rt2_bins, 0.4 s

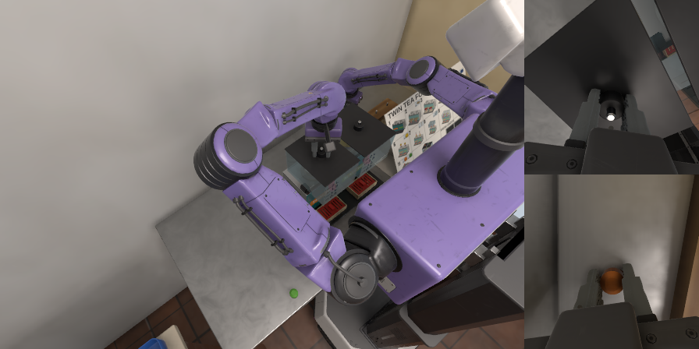R 632 -416 18, 8 -26 -96, -97 -26 0, 27. L 376 11 307, 0 0 -100, -69 -73 0, 29. Base. Camera 5 389 1004, 50 -23 -83, -58 -80 -13

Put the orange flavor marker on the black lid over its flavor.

0 124 140 191 128 129 128 193 128 128 128 128 128 128 137 128 128 128
